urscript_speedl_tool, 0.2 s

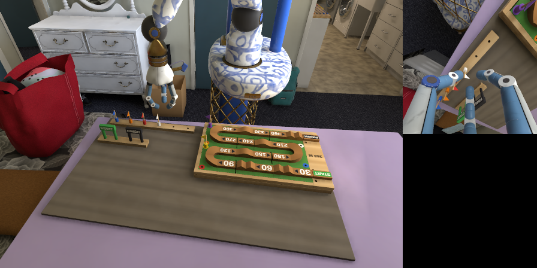R -133 471 726, 0 100 0, 0 0 -100, 30, tips 0 -23 146, 20 11 146, -20 12 146. Base. Camera 594, 0 65 76, 100 0 0

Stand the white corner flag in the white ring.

speedl(in_tool([-0.079, -0.015, 0.096, 0.02, 0.00, -0.86]), a=5)
rq_move(201)
set_thumb([0.000, 0.000, 0.000])
set_index([0.000, 0.000, 0.000])
set_middle([0.000, 0.000, 0.000])
set_base([0.000, 0.000, 0.00])
